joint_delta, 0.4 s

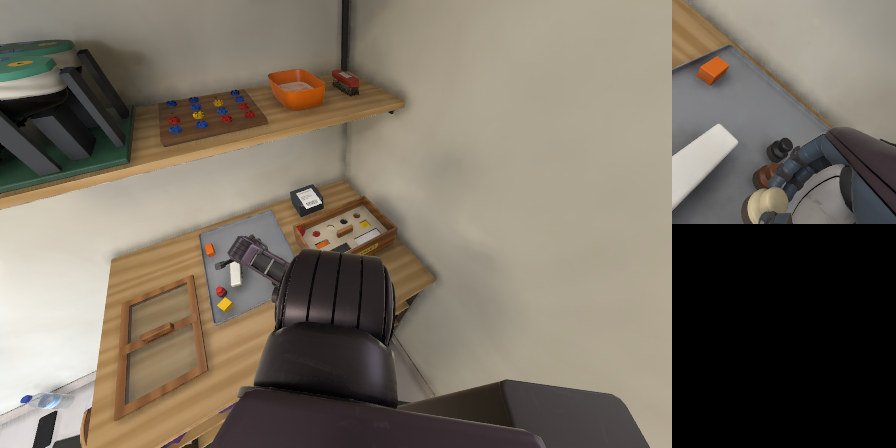R joints 2 21 22 87 -6 -68 44, 403 -469 84, 1 0 -100, 47 -88 0, 15, tips 13 25 104, 20 53 105, 5 52 105, -8 35 48, -18 34 44. Torso joints 895. Base. Head -83 49. Camera 60 -81 754, 8 -65 -75, -99 -12 0

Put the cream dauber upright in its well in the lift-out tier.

R423551597634588397461485t501514496i499492498m499494498r500500500l500501499 B500500500
